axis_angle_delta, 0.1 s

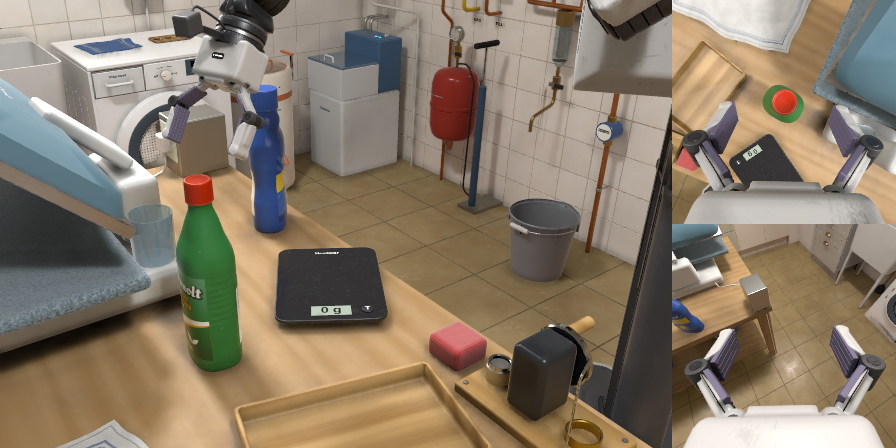R 606 -226 449, 80 38 -46, 44 -90 2, 96. L 560 704 302, 14 55 -82, 97 -25 0, 96. Camera 159 1383 589, 29 -85 -45, -95 -32 0

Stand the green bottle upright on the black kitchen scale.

right position: 0.0 0.0 0.0; rotation: 0.65 -0.76 -0.04 0.1
left position: 0.1 0.5 -1.6; gripper: 7.5
